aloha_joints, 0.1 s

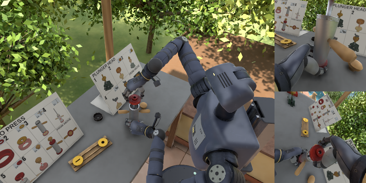R joints 127 71 -106 135 -96 70 -130, 422 -220 1047, 0 0 -100, 95 30 0, 58, tips 15 6 124, 24 80 125, 6 79 125, -10 42 56, -22 42 51. L joints 42 5 -87 106 -16 -65 120, 413 -224 839, 18 -75 -64, -98 -6 -21, 64, tips 18 -15 124, 21 -98 125, 1 -90 130, -10 -40 65, -22 -39 59. Torso joints 637. Base. Camera 384 550 1858, 2 -71 -70, -100 -6 3
[0.733, 0.088, -1.521, 1.845, -0.284, -1.134, 2.093, 0.67, 0.018, -0.015, 0.124, 0.021, -0.098, 0.125, 0.001, -0.090, 0.130, -0.010, -0.040, 0.065, -0.022, -0.039, 0.059, 2.209, 1.248, -1.847, 2.364, -1.677, 1.223, -2.275, 0.60, 0.015, 0.006, 0.124, 0.024, 0.080, 0.125, 0.006, 0.079, 0.125, -0.010, 0.042, 0.056, -0.022, 0.042, 0.051, 0.637, 0.000, 0.000, 0.000]

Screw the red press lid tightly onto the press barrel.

[0.730, 0.088, -1.520, 1.843, -0.284, -1.129, 2.098, 0.52, 0.018, -0.028, 0.123, 0.021, -0.098, 0.125, 0.001, -0.075, 0.129, -0.010, -0.040, 0.067, -0.021, -0.039, 0.059, 2.188, 1.250, -1.855, 2.378, -1.707, 1.211, -2.264, 0.45, 0.016, 0.030, 0.122, 0.023, 0.068, 0.123, 0.006, 0.066, 0.122, -0.011, 0.042, 0.056, -0.021, 0.041, 0.052, 0.637, 0.000, 0.000, 0.000]
